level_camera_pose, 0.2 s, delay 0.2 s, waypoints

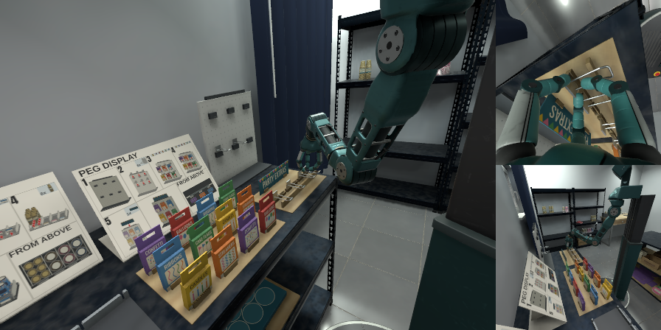R 229 420 942, -11 99 8, -14 7 -99, 25, tips 0 -23 152, 12 7 149, -21 12 152. Base. Camera 462, -4 37 93, 99 11 0
R557605486489599508486507401025t500500500i500500500m500500500 B500500500

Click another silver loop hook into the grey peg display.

R552590489489599509486507401010t500508497i500500499m509494496
